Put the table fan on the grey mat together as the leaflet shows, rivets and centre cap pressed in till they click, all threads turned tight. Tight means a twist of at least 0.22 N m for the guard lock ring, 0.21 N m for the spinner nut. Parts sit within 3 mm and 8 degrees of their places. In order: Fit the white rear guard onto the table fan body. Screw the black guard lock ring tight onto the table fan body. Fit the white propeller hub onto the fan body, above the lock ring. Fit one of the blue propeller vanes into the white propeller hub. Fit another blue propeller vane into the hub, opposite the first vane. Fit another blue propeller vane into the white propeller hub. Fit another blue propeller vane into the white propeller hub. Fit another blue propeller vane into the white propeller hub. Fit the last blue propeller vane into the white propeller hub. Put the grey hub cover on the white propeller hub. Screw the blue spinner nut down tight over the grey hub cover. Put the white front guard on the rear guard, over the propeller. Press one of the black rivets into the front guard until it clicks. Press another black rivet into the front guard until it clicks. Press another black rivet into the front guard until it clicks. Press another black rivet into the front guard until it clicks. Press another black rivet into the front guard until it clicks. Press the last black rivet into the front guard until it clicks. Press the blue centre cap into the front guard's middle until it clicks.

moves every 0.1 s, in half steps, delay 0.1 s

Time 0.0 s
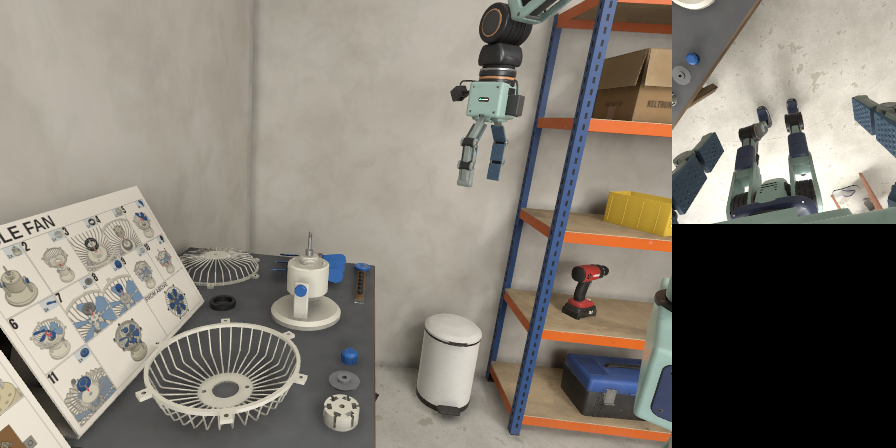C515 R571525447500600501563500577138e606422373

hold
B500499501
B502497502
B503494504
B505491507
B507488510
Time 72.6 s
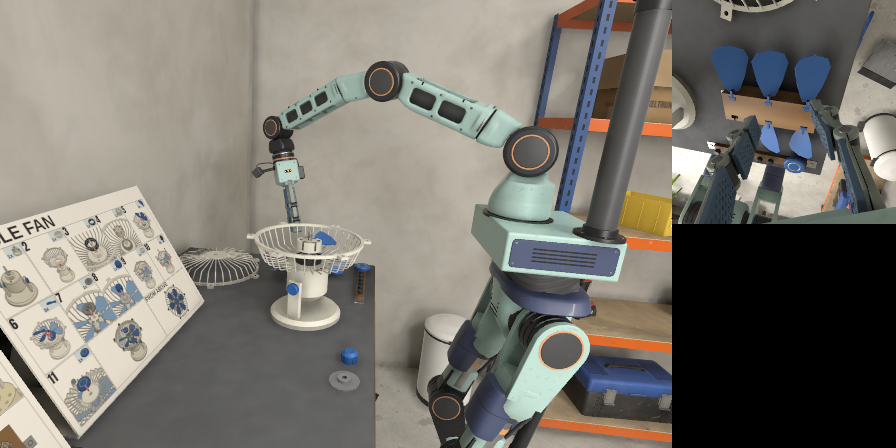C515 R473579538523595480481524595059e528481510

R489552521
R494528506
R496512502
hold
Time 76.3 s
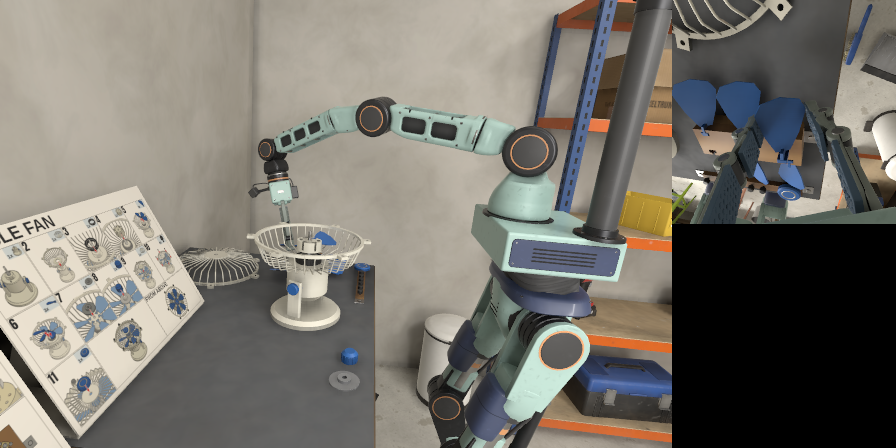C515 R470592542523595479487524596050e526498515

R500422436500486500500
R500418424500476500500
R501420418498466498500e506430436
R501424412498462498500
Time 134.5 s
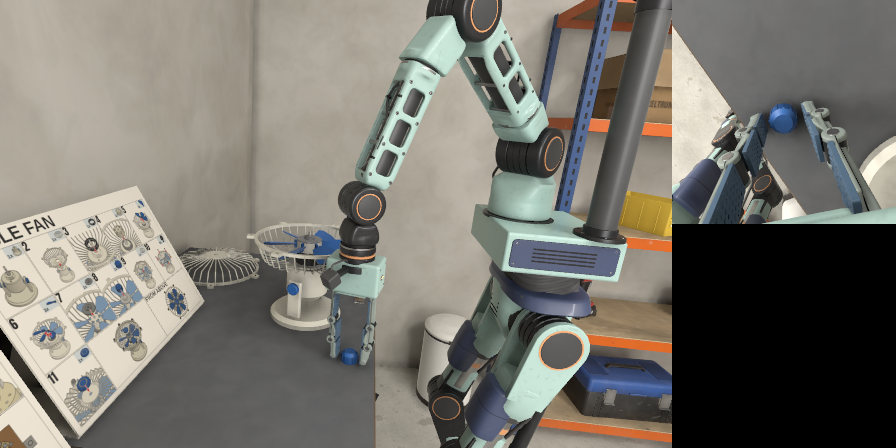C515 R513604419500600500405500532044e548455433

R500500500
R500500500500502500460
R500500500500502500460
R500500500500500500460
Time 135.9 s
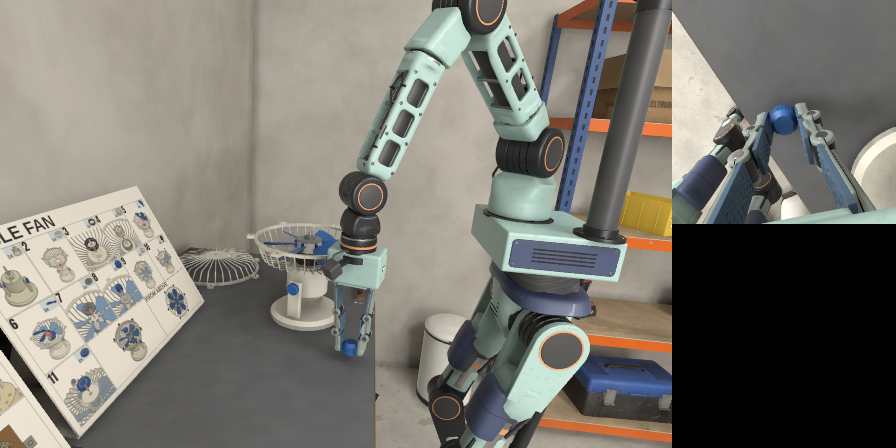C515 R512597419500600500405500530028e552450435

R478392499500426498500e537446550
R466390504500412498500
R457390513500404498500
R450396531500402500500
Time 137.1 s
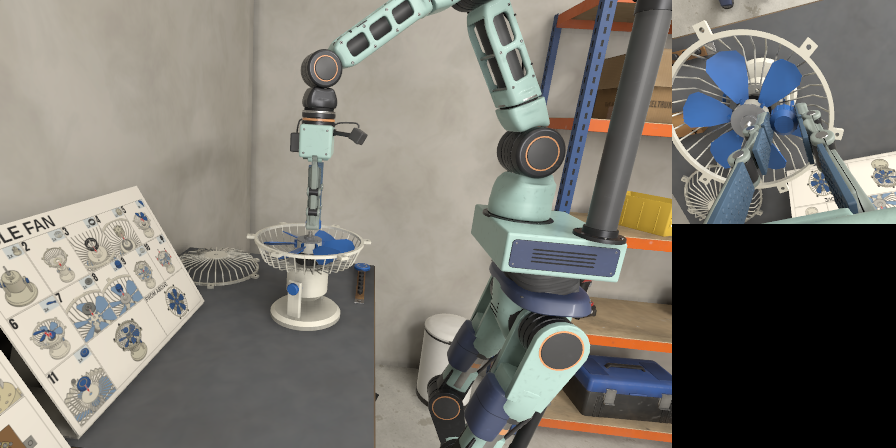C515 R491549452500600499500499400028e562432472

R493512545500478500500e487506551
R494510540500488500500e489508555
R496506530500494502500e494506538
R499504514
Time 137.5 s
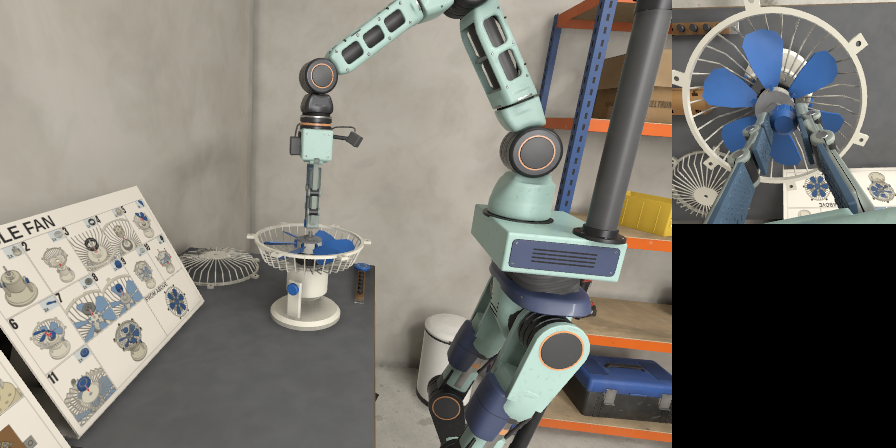C515 R489551462500600500516500401028e560433481

R498500502500500500500
R500500500
R500500500
R500504500
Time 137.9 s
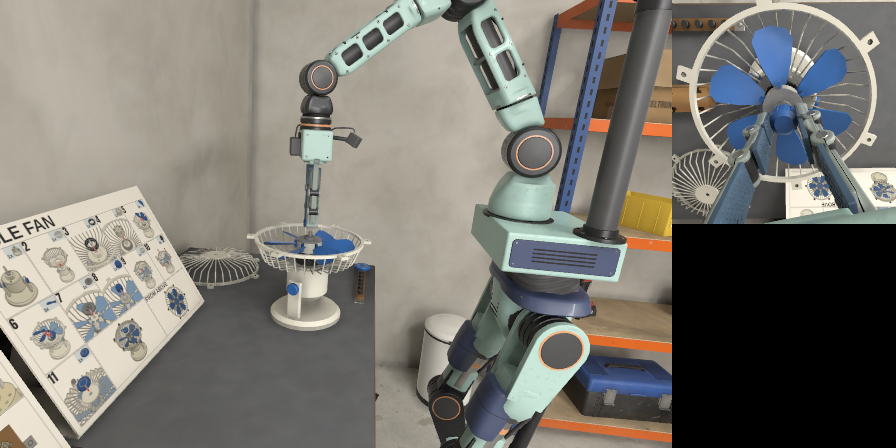C515 R489552464500600500517500401028e560433483

R500512500
R500520502e489508511
R500522502e487510515
R500520500e489510513
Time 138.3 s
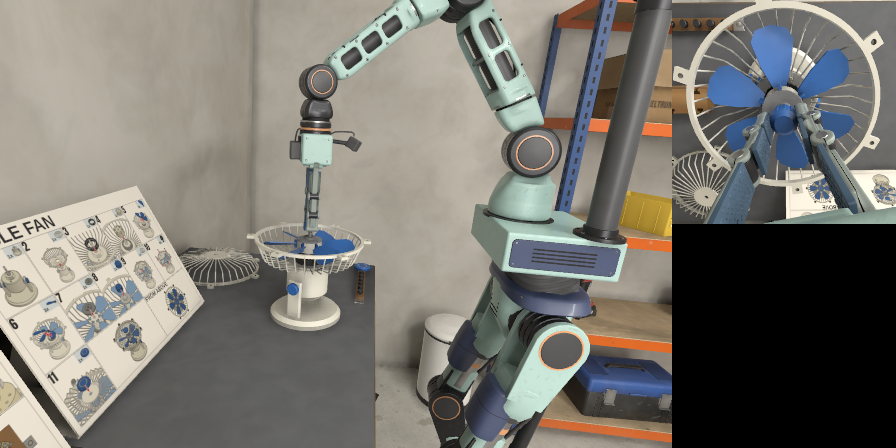C515 R489554464500600500517500401028e558434484

R500512500
hold
hold
R502506500500528500500
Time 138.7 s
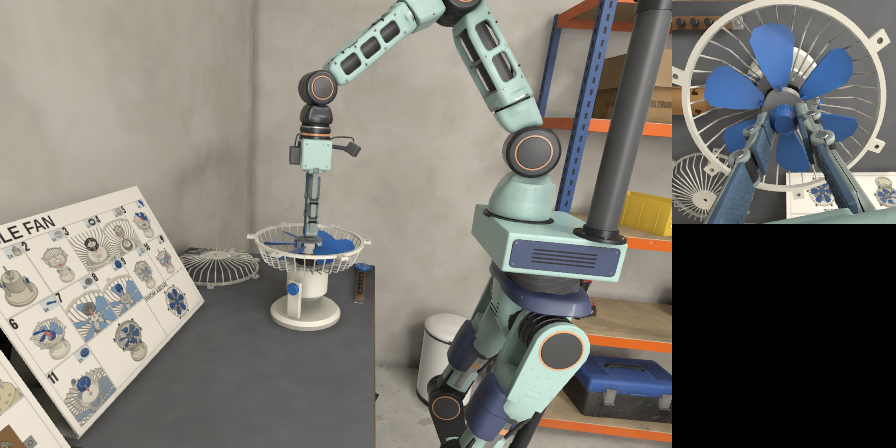C515 R489556464500600500517500401028e557435486

R502506500500560500500
R502506500500586500500
R502506500502604498500
R502506500502612498500
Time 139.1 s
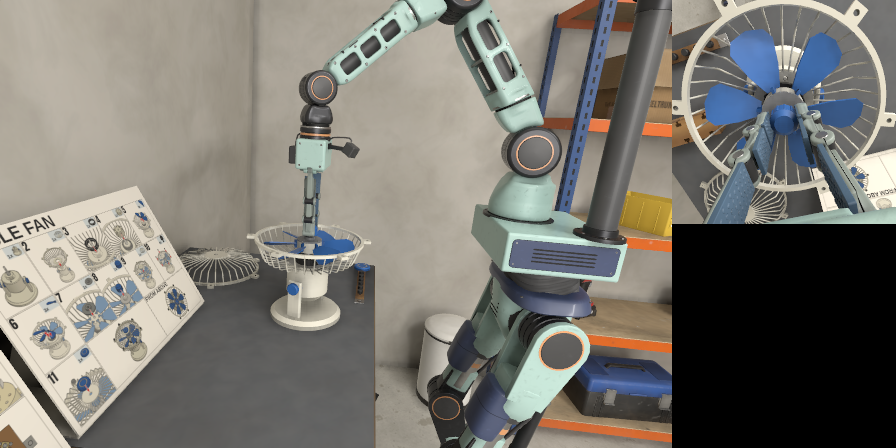C515 R489556464499600500478500402028e557435483

R502506500502612500500
R502506500502612498500
R502506500502610498500
R502506500502612498500
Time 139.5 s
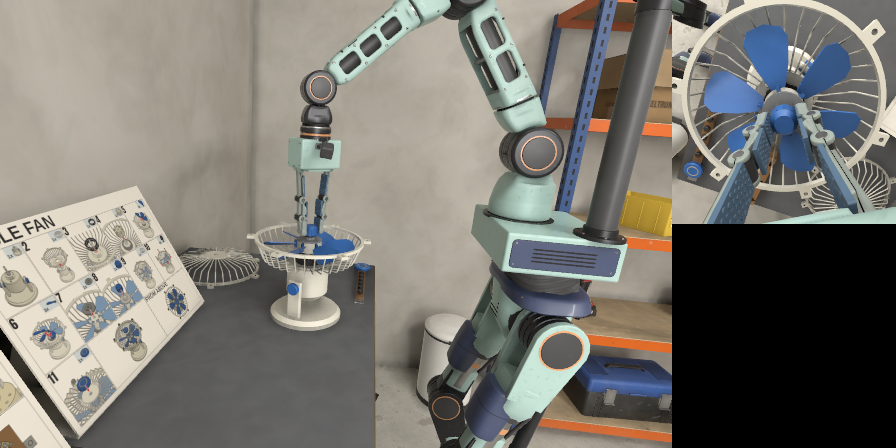C515 R489556464499600499412499452028e558434478

R502506500502610498500
R502506500502610498500
R502506500502614498500
R502504500502612498500
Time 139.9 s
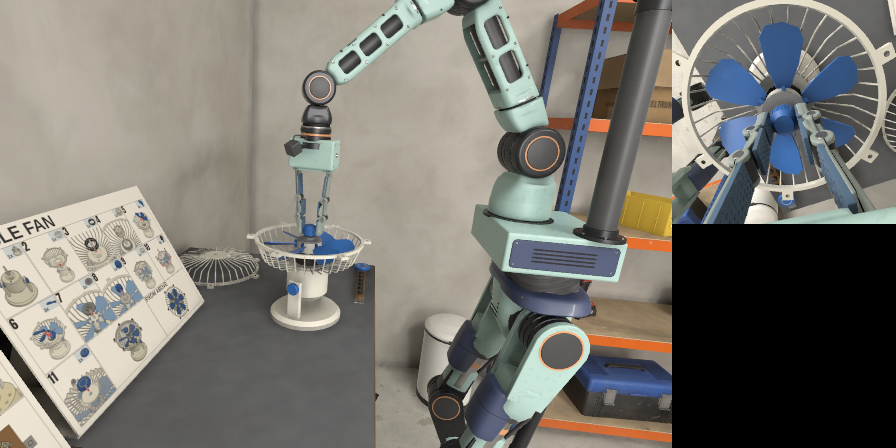C515 R489556464499600499406499533028e559434472

R502504500502612498500
R502504502500610498500e498504466
R502504502500612498500
R502504500502612498500
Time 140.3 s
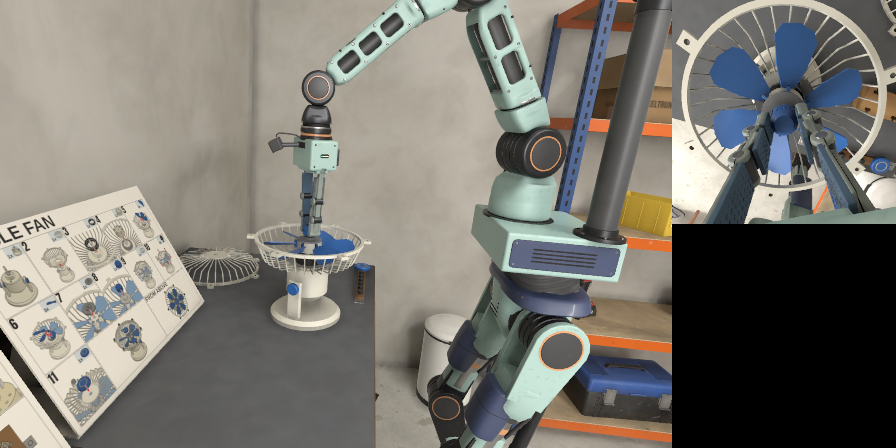C515 R489556464499600500462500593028e560434466

R502504500500614498500
R502504500500612498500
R502504500502612498500
R502504502500610498500
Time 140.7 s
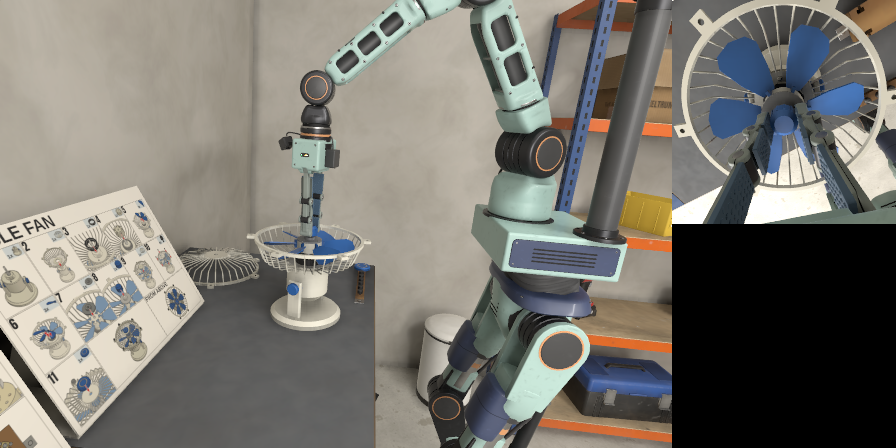C515 R489556464499600500545501589028e560434460

R502504502500612498500
R500504500502612498500
R500504500502612498500
R500504500502614498500
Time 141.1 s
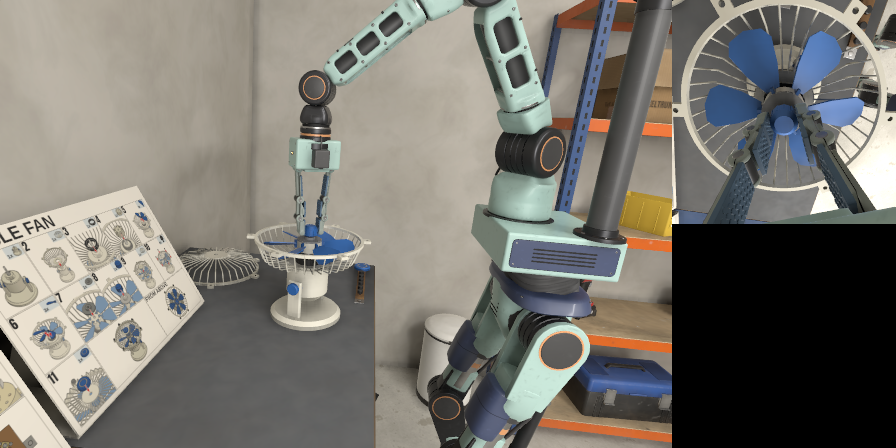C515 R489556464499600499596501527028e560436454

R500504500502612498500
R500502502502612498500
R500502502502612498500
R500502502502614498500e499522454
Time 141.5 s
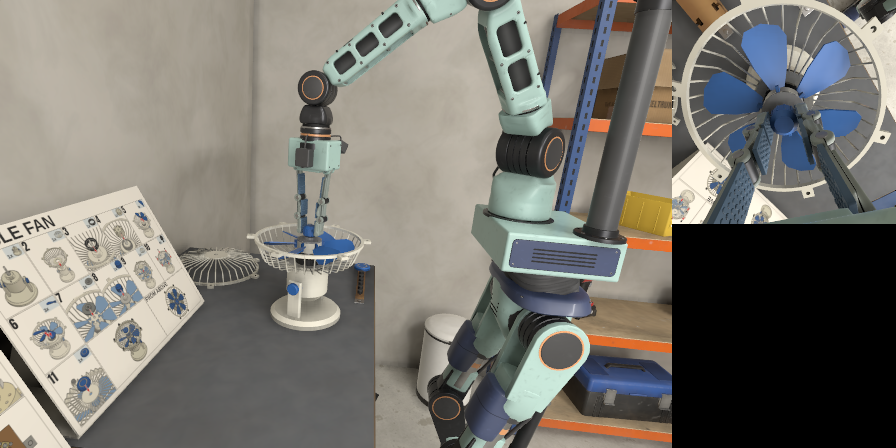C515 R489556464499600499584500446028e560438447

R500502502502608500500
R500502502502596500500
R500502502500572498500
R500502502500540500500
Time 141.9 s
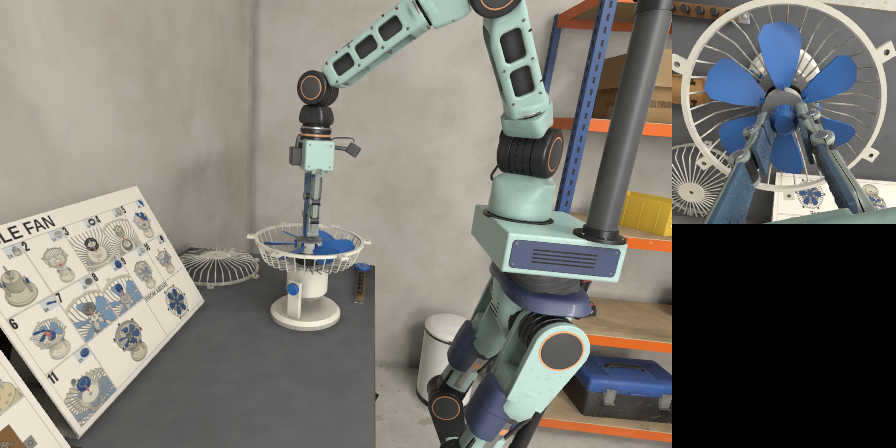C515 R489557464499600500520500402028e561442439

R500502502502516500500
hold
hold
R500502502500500500510
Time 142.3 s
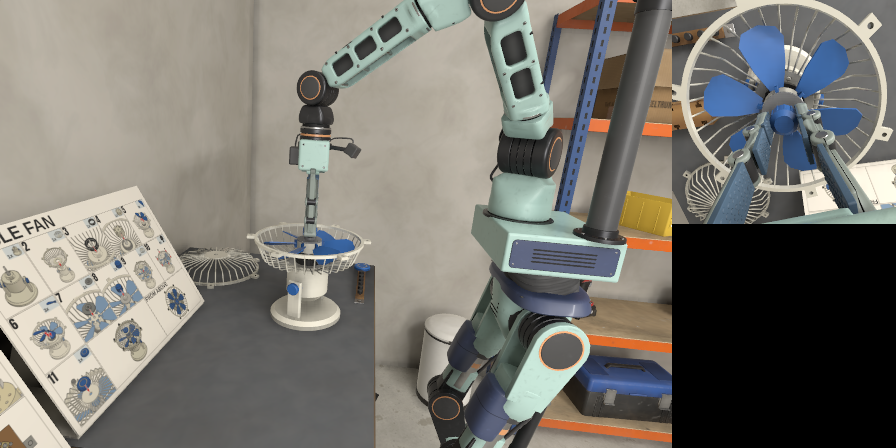C515 R489557464500600500502500400028e560443437

hold
hold
hold
R498498498500496500500
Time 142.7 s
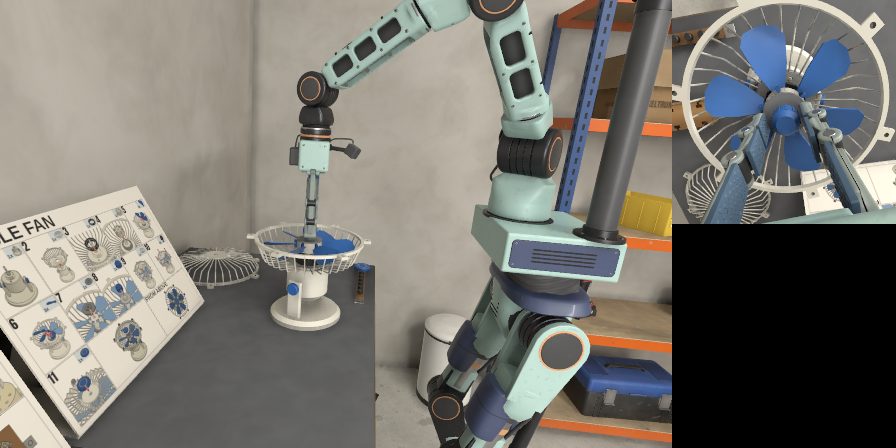C515 R489557464500600500502500400039e560443437

R498500500500472500500
R500500500500442500500
R502500500500416500500
R502500500500398500500
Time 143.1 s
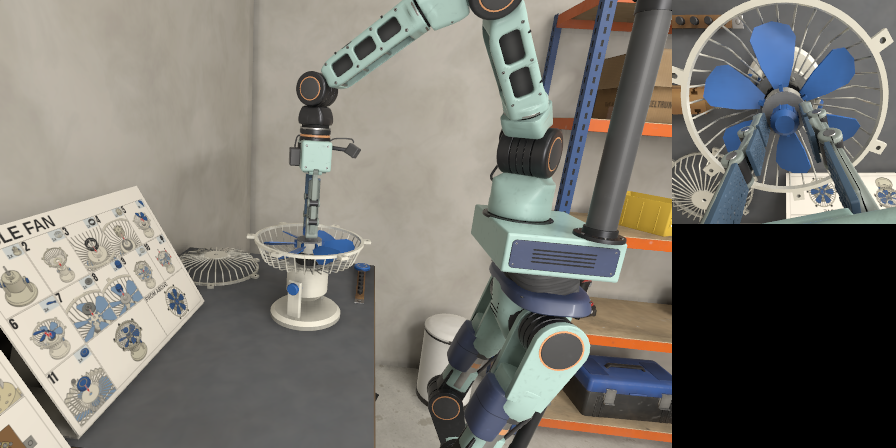C515 R489557464500600500524500403039e560442439

R500500500500392500500
R500500500500390500500
R500500500498390500500
R500500500498390498500
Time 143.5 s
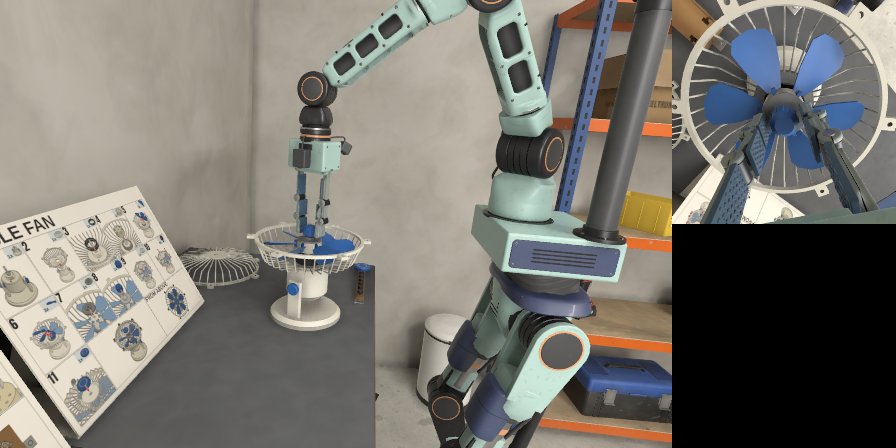C515 R489557464500600500587500451039e560438447

R500500500500390498500
R500500500500390500500
R500500500498390500500e499492524
R500500500498392500500
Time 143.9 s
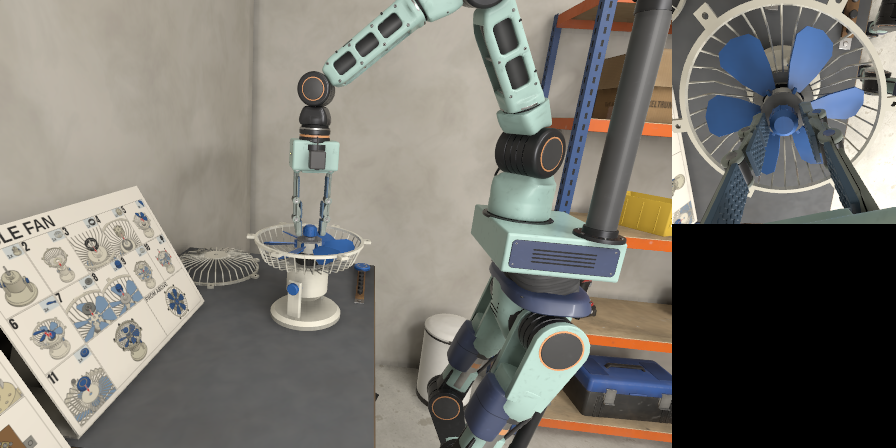C515 R489557464500600500594500533039e560436455

R500500500498390500500
R500500500498390500500
R500500500500392500500
R500500500500390500500
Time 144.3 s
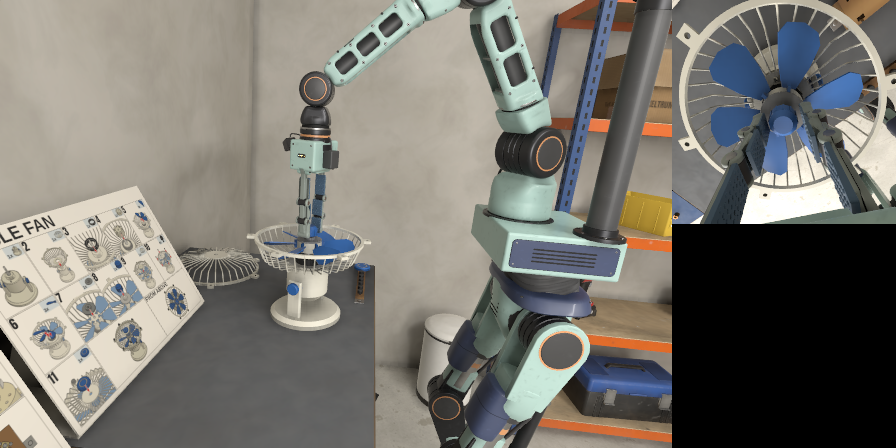C515 R489557464500600500539500592039e559435461

R500500500498388500500
R500500500498390500500
R500500500500390500500
R500500500500390500500
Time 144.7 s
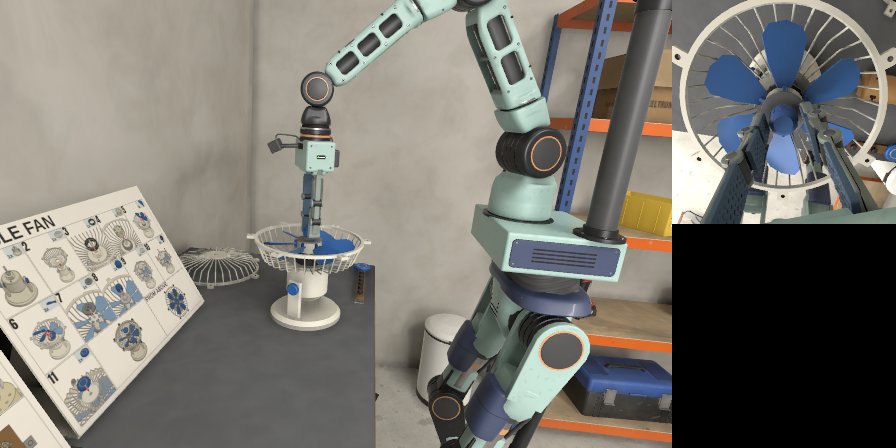C515 R489557464500600500457500590039e559434467

R500500500498392500500
R500500500498390500500
R500500500500390500500e497502518
R500500500500390500500
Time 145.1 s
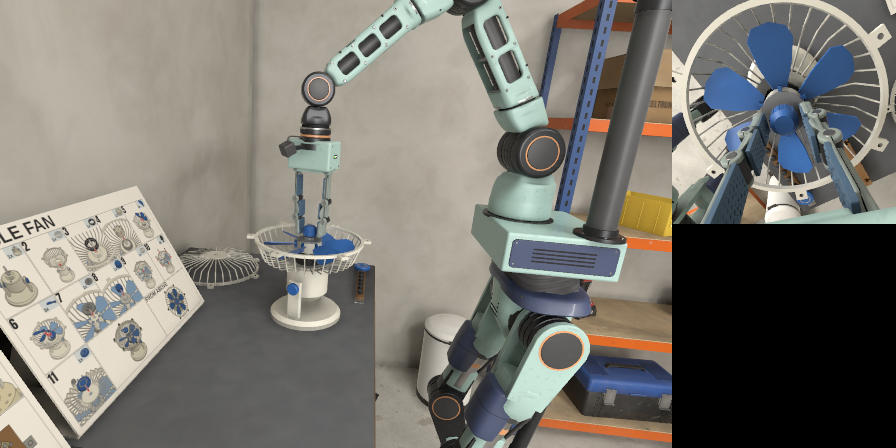C515 R489557464500600500404500528039e558434473

R500500498498388500500
R500500500498388500500
R500500500500392500500
R500500500500392500500
